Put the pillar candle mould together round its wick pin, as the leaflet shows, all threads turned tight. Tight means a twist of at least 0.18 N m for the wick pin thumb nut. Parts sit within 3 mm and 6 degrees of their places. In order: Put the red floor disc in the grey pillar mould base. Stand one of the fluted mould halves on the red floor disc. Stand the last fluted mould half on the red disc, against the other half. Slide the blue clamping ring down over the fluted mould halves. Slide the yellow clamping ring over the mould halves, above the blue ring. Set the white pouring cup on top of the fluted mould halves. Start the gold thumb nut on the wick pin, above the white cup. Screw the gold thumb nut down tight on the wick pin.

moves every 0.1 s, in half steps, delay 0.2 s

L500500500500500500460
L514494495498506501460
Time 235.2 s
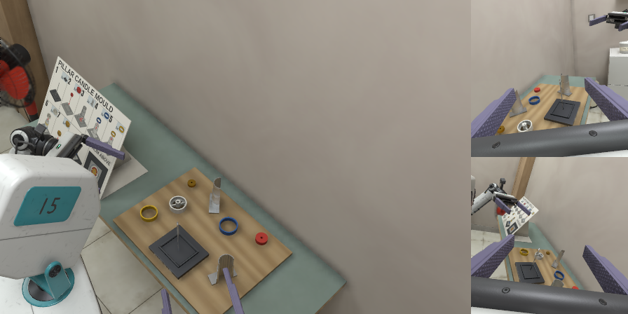C548 R492743378475510596594476526128e493801279 L430762468593513467467500406128e342812451

L534486485498514501460
L556476475497524502500
L573466464494530502460
L580458454493532497460
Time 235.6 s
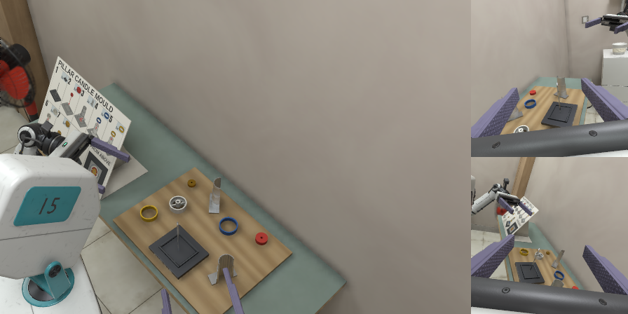C548 R492743378475510596594476526128e493801279 L434761467591513462462499408116e343810455

L579456445494532495478
L577454442490528493500
L577452442486524491500
L578456448481516494500e537440555
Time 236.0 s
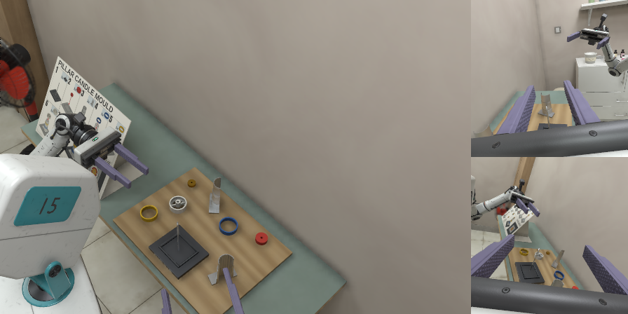C548 R492743378476510596594476526128e493801279 L453751455577510437437495422054e350798474

L579462455477510499500e536442546
L576468462475504506500e545452539
L577474469472500513500
L574482473474500522500e566476526
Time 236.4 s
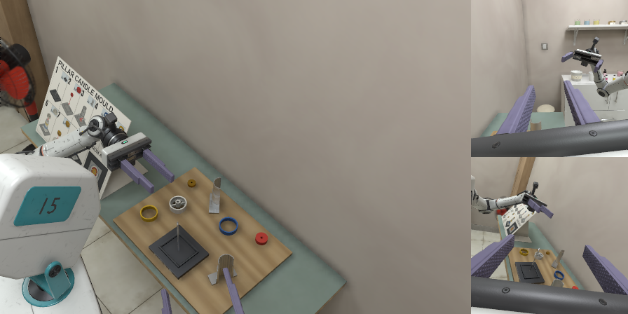C548 R492743378476510596594476526128e493801279 L470742444569499428428485432054e359784487

L572486470477502529500e578480522
L571494466484502536500e588478520
L573506462494502544500e601470516
L579520465502498550500
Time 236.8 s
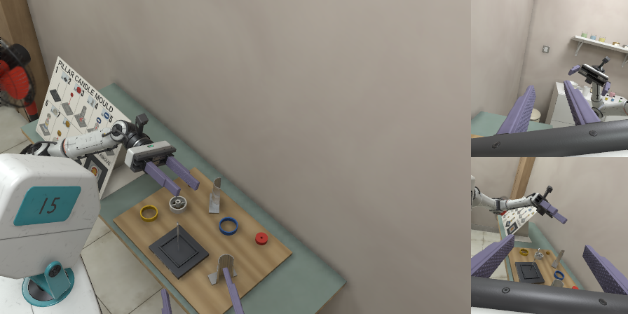C548 R492743378476510596594476526128e493801279 L486739437568499427433460438054e373778493

L585534478513490555500
L588550495521482556500
L588564513529478553500
L582576525531476549500
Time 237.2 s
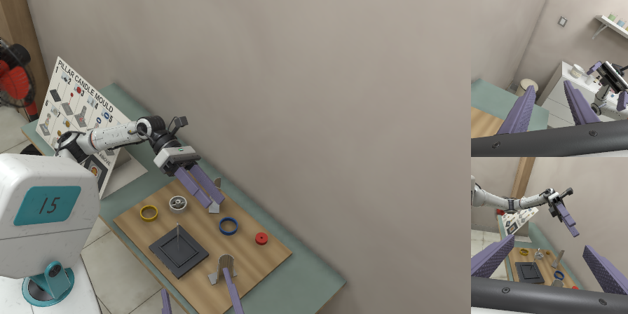C548 R492743378476510596594476526128e493801279 L504744431566529430455441433054e396768496

L571584530533476545500
L561590533532478541500
L555594532531480537500
L548598529531482532500
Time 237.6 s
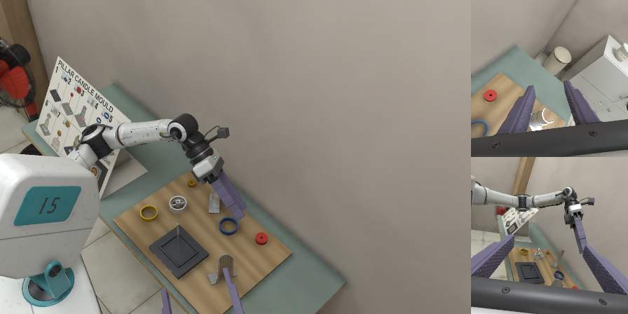C548 R492743378476510596594476526128e493801279 L521762437558566452489448415054e417755491

L543600528528482529500
L540600531529480523500
L537598535533480518500
L534594540534484513500
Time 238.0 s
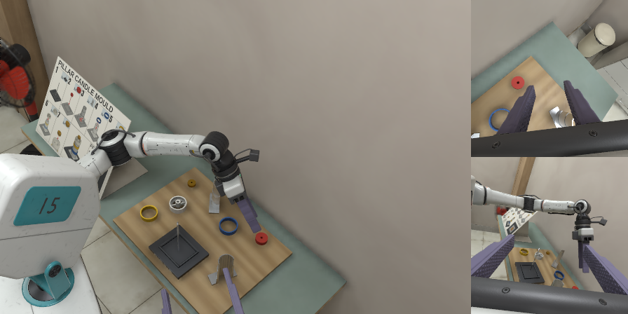C548 R492743378476510596594476526128e493801279 L532784444544586476512468406054e432750482

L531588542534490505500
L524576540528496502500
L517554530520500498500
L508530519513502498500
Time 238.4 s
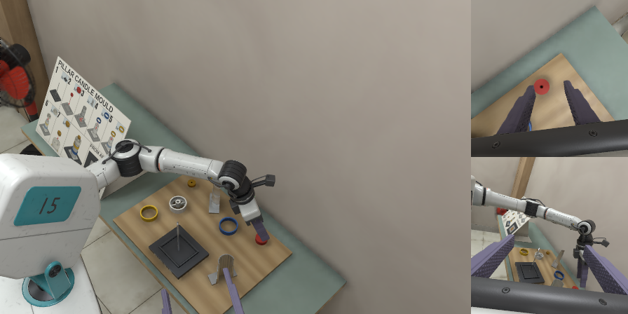C548 R492743378476510596594476526128e493801279 L539804453538592502524493403054e441751474

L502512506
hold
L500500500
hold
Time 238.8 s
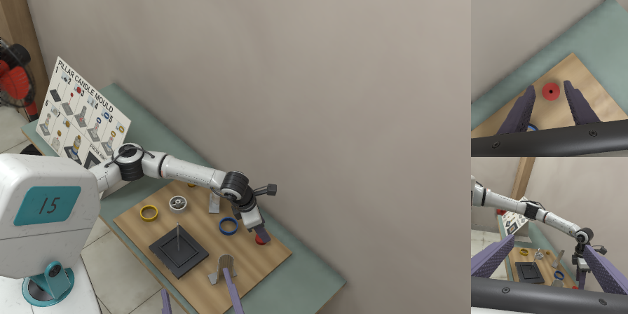C548 R492743378475510596594476526128e493801279 L540810457539592510523500403054e442754473

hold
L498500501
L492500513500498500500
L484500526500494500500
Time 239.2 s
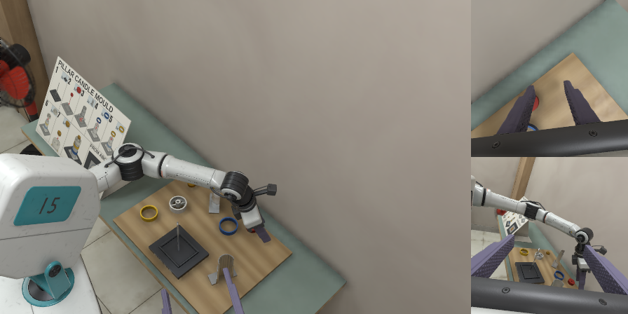C548 R492743378475510596594476526128e493801279 L540810457539592510523500403054e442754473

L475500538498492501500
L470500544498490501500
L475500538500492500500
L483500525501496502500
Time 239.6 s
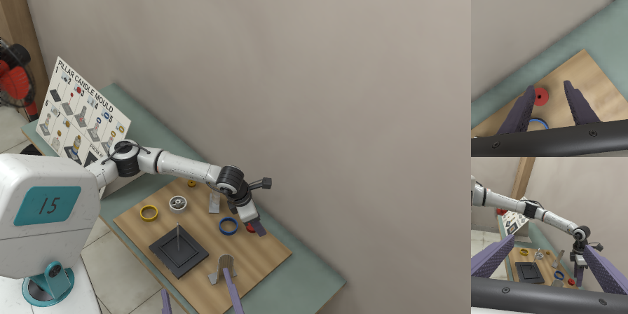C548 R492743378475510596594476526128e493801279 L536810464538592511528500404054e439754476

L491502511
L498500504500498500500
hold
hold
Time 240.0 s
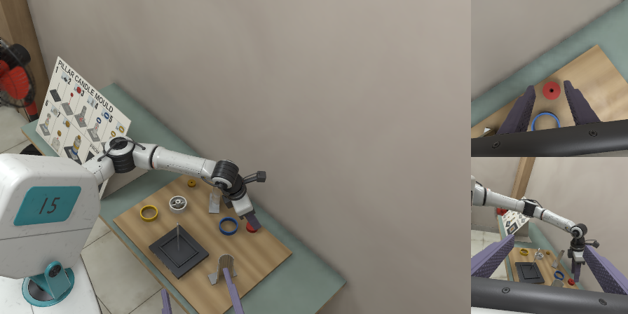C548 R492743378475510596594476526128e493801279 L533810468537592512530500405054e435754479

L503518498
L505536496
L503542498
L500534500
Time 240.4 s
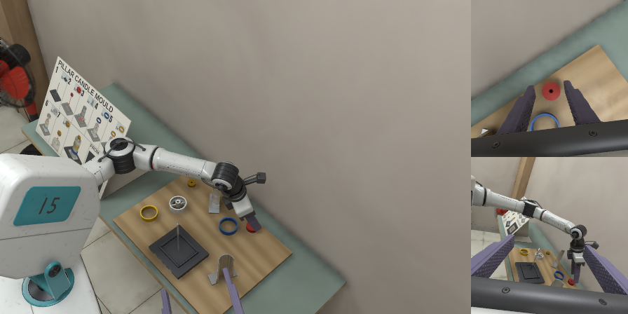C548 R492743378475510596594476526128e493801279 L533813468537592512531500405054e435755479

L498520501
hold
hold
hold
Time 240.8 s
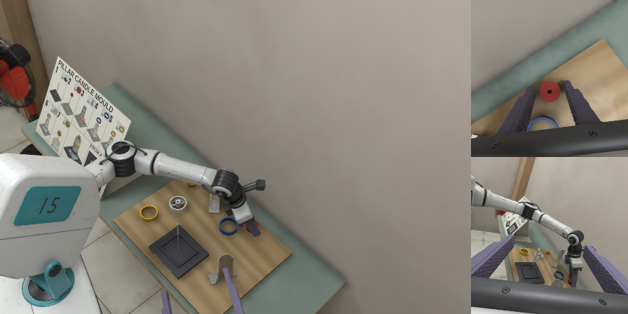C548 R492743378475510596594476526128e493801279 L533819468538592513531500405054e436758479

L500500500500500500477
hold
hold
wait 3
L496488498
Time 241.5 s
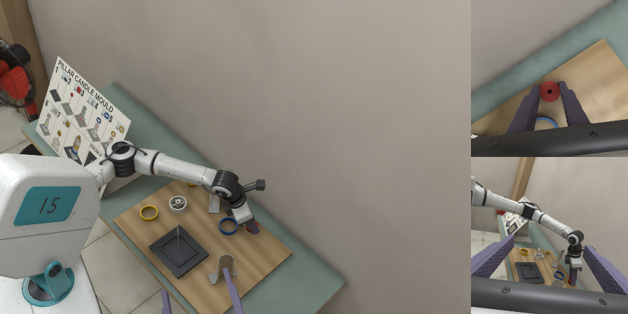C548 R492743378475510596594476526128e493801279 L533819468538592513531500405037e436758479

L492466496
L472448488
L445442476
L428440468
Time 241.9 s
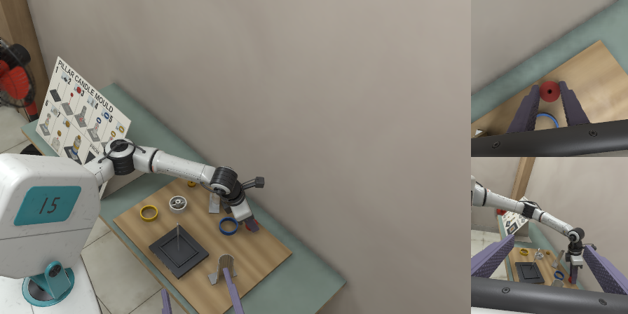C548 R492743378475510596594476526128e493801279 L532814467538592513531500405037e435757480

L422440468
L419442467
L418442465e458466521
L420442464
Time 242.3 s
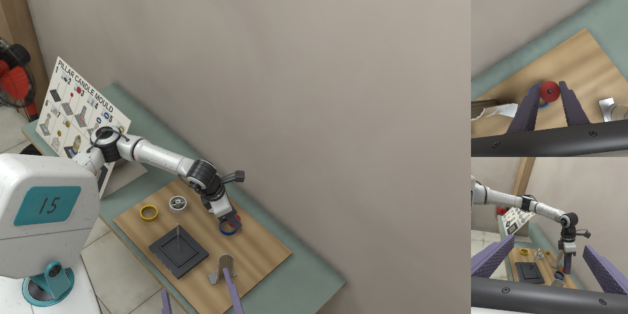C548 R492743378475510596594476526128e493801279 L516801460538591513531500405037e426751486

L420442464
L421442466
L419442467
L421444466
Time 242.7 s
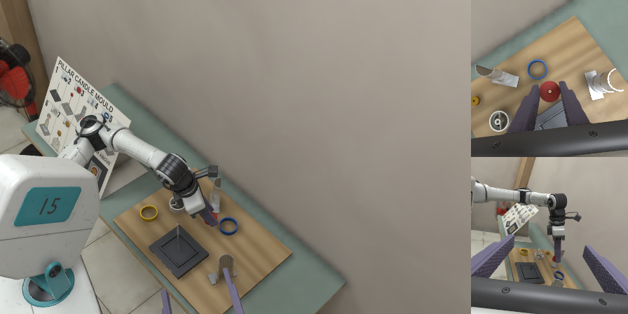C548 R492743378475510596594476526128e494801279 L498788453538591513531500405037e417744490

L424446466
L438466473
L461500484
L481516491
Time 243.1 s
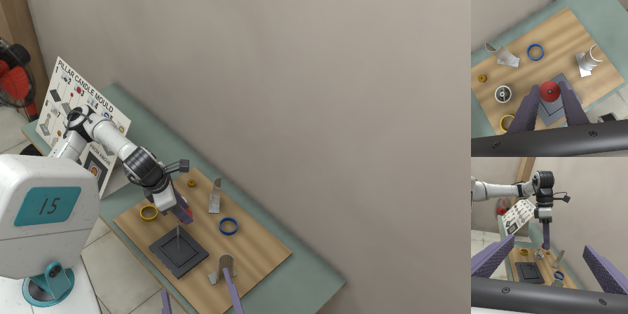C548 R492743378475510596594476526128e494801279 L481776446538591513531500405037e410738492

L495512496
hold
hold
hold
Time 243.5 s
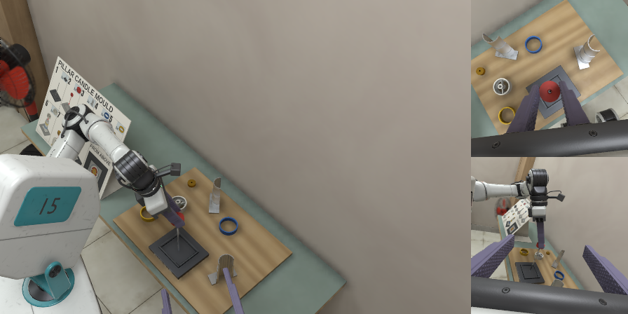C548 R492743378475510596594476526128e494801279 L477778444537592513531500405037e409738492

L500506500
L500514500
L501520502
L500524500
L500538500e494512505
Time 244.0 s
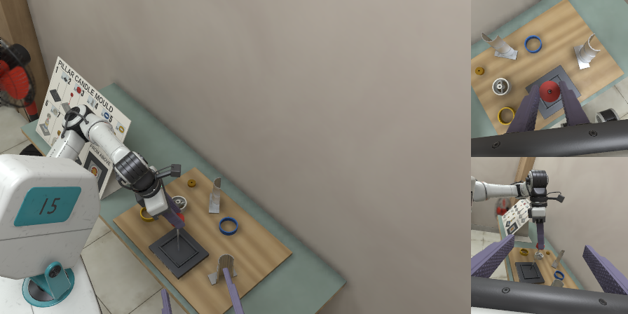C548 R492743378475510596594476526128e494801279 L477779444538592513531500405037e409739493

L500554500e493522507
L500568500e495530506
L500578500e495536506
L500580500e495540506
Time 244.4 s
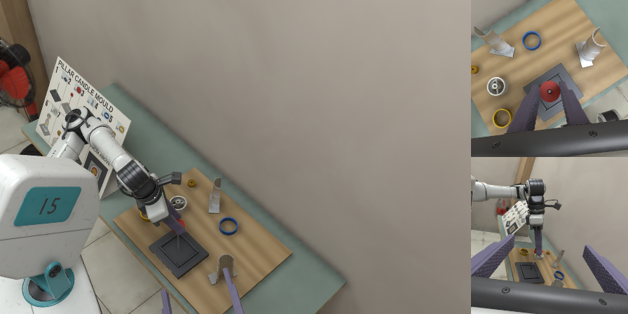C548 R492743378475510596594476526128e493801279 L478786444538592513531500405037e408743494

L500576500e497534502
L499568498
L500556500
L500540500
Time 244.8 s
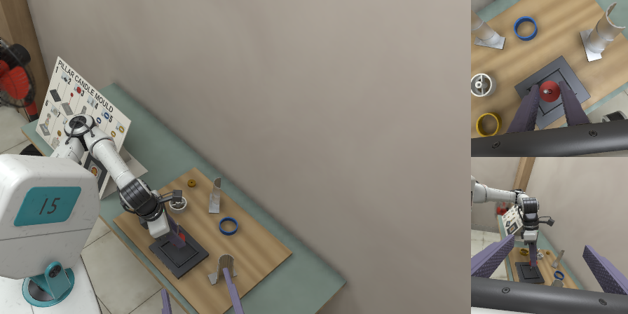C548 R492743378475510596594476526128e494801279 L478803444537592513531500405037e407751495

L499528498
L500514500
hold
hold
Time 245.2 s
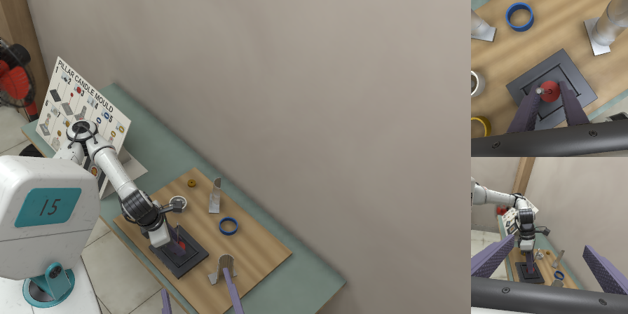C548 R492743378475510596594476526128e494801279 L478815444537592513531500405037e407756495

L500502500498500501527
hold
hold
hold
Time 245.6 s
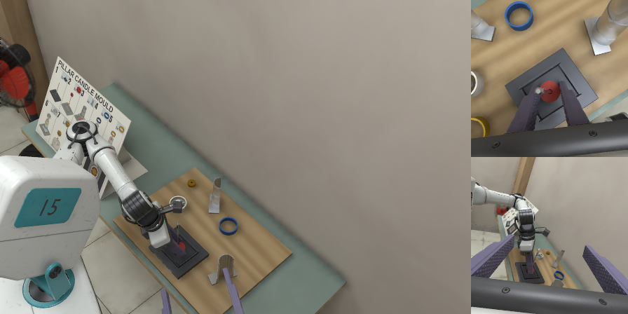C548 R492743378475510596594476526128e494801279 L478816444538592512531500405037e406756495

hold
hold
L498488501
L498468501500502500500
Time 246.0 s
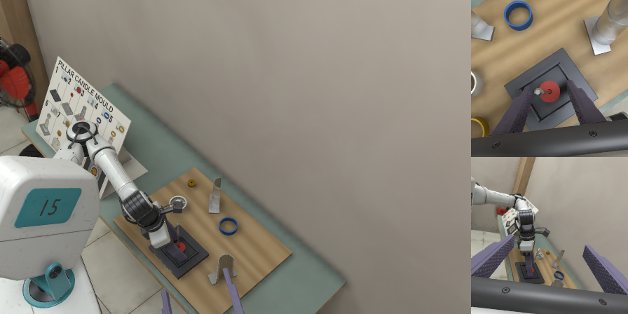C548 R492743378475510596594476526128e494801279 L478816444537592512531500405064e406756495

L515456504500506500500
L538456512501508502500
L558460525500512503500
L567464538500514503500
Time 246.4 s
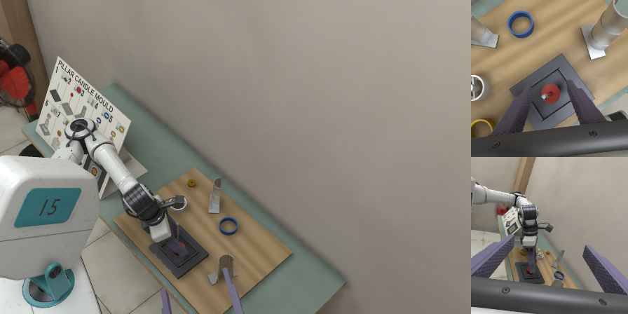C548 R492743378475510596594476526128e494801279 L480809445538592511528500404064e406753495

L560460553501514502500
L543452563501514502500e490478503
L532448571500512500500
L530450575500512500500
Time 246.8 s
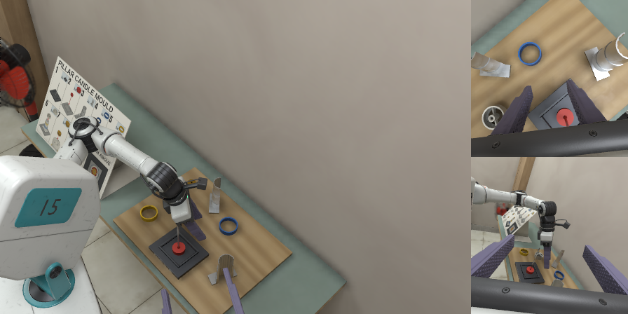C548 R492743378476510596594476526128e494801279 L493800454536593507518501402064e410750494

L530458579501514502500
L530472582501514502500
L533484583501512502500
L531492581501512502500
